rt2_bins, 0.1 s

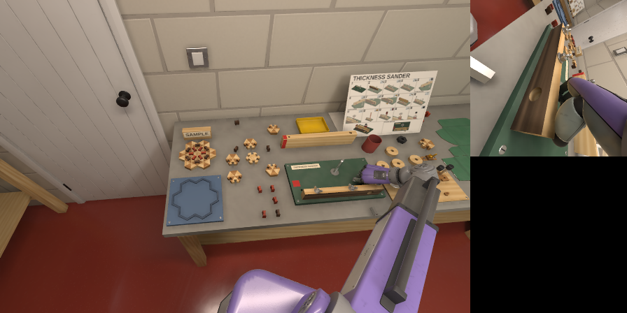R 662 -158 20, 42 4 -91, -12 99 -1, 0, tips 17 37 104, 20 56 103, 7 33 73, -8 29 66, -17 31 59. Base. Camera 26 195 831, 57 20 -80, 33 -94 0

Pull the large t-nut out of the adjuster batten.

0 128 128 127 128 128 128 255 128 128 128 128 128 128 128 128 128 128 128 128 128 128 128 128 128 128
